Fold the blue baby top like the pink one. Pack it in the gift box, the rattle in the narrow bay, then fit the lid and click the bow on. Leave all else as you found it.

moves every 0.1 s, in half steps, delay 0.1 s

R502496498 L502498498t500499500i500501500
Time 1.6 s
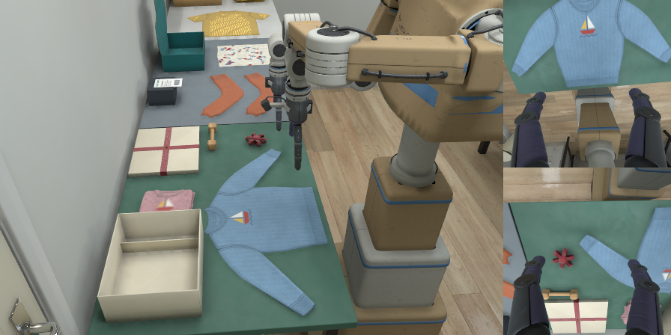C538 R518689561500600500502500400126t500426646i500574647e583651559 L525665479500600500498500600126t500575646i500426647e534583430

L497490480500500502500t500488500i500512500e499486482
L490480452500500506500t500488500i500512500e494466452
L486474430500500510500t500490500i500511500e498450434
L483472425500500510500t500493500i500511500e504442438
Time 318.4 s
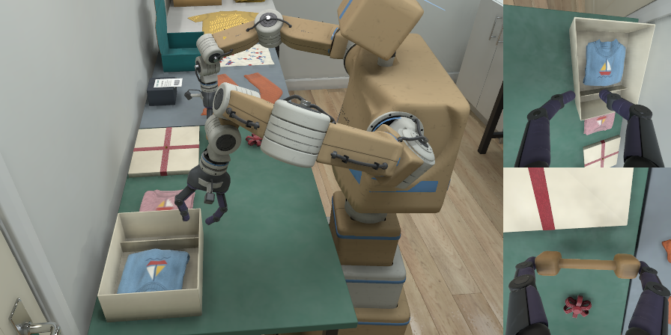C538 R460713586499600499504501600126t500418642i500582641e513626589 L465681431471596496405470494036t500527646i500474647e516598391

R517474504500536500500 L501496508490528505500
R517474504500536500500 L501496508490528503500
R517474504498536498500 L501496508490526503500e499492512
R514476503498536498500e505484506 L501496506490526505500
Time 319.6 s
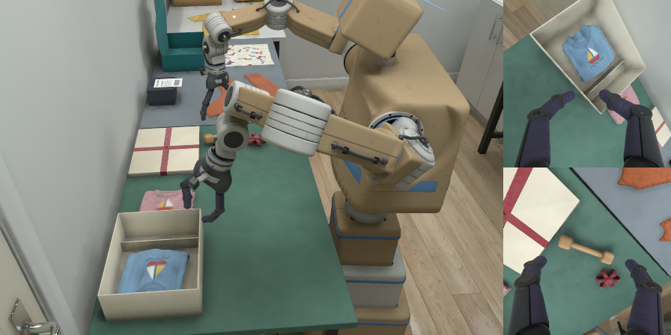C538 R468698589500600499576501565125t500428646i500569647e521614598 L464680436460592498424469556036t500527646i500474647e516595394

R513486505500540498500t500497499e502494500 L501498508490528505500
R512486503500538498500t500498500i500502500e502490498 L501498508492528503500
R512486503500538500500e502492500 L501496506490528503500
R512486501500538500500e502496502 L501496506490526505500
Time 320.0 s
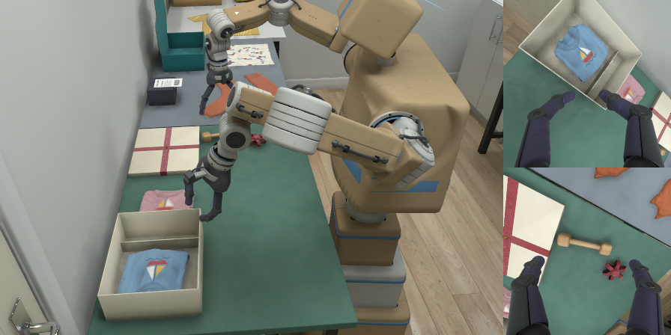C538 R470696590500600499590501543126t500425645i500575646e522613600 L464680438458591500436471571036t500527646i500474647e517594394

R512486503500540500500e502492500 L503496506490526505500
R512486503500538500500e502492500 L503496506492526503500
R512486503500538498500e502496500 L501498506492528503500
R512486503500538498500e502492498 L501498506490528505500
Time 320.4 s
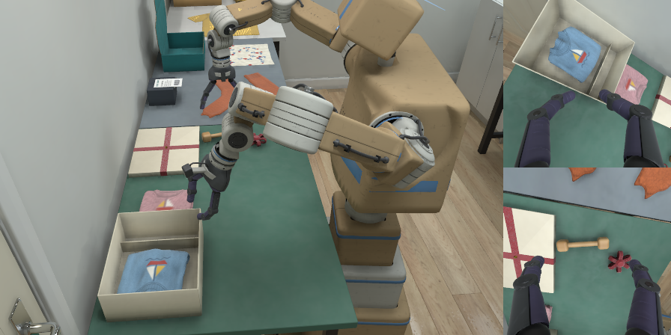C538 R472694591500600499599501515126t500424646i500575646e524611602 L464679439456590502452474584036t500527646i500474647e517594394

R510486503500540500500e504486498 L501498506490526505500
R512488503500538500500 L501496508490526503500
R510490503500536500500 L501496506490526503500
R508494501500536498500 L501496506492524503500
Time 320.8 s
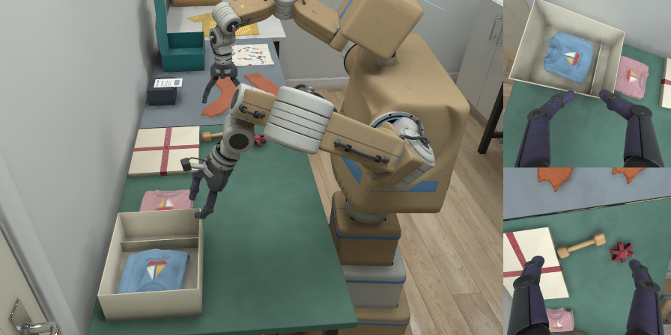C538 R474692592500600499599500487126t500424646i500575646e526608603 L463679441454589504471480593036t500527646i500474647e517594394

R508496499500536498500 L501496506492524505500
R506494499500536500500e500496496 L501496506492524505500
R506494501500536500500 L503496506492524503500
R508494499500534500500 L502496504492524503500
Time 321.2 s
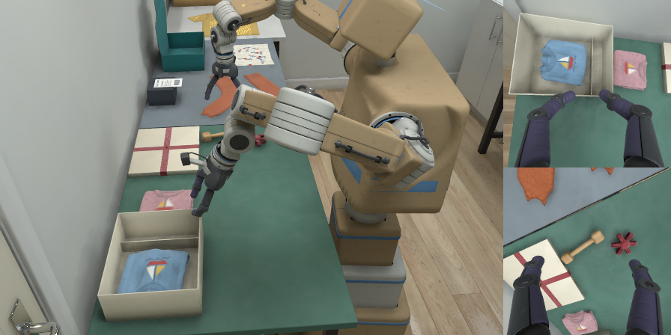C538 R474691592500600499592500461126t500424646i500575646e527608604 L463679443452588507488485598036t500527646i500474647e517594393

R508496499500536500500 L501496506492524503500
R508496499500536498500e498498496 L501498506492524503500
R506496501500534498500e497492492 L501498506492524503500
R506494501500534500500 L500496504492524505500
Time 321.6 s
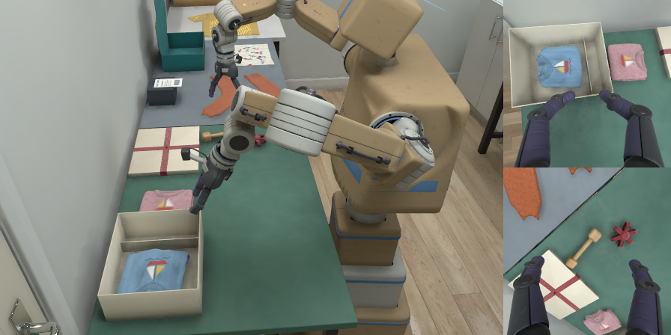C538 R475691593500600499579499438126t500424646i500575646e527608604 L463679444452587510506491599036t500527646i500474647e518594393

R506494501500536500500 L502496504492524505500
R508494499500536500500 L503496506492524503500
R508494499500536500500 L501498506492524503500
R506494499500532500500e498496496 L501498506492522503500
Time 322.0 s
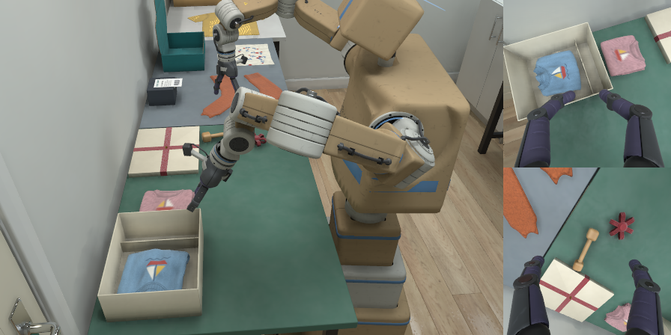C538 R476690593500600499560499420126t500424646i500575646e528608605 L462679446452587514524498597036t500527646i500474647e518594392

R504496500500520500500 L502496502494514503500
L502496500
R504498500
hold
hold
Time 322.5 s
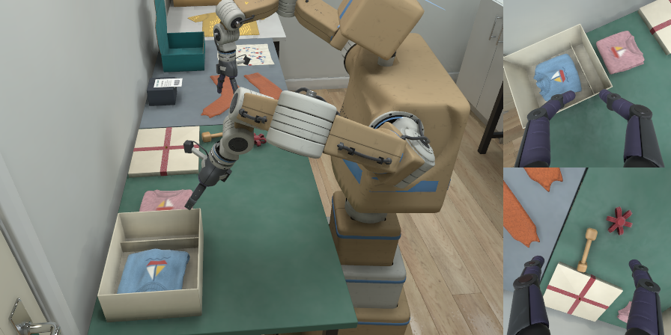C538 R477690593500600499549499413126t500424646i500575646e529607606 L462678446452587515532501595036t500527646i500474647e518594392

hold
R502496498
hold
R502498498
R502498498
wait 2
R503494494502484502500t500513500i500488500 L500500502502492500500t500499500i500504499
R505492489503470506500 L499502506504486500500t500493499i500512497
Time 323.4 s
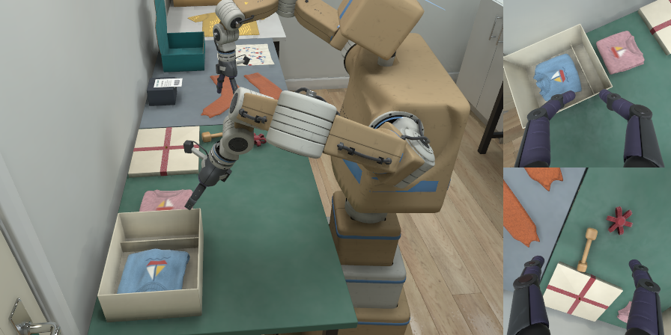C538 R476690593500600499550499413126t500424646i500575646e528607605 L462678446452587515532501595036t500527646i500474647e518594392

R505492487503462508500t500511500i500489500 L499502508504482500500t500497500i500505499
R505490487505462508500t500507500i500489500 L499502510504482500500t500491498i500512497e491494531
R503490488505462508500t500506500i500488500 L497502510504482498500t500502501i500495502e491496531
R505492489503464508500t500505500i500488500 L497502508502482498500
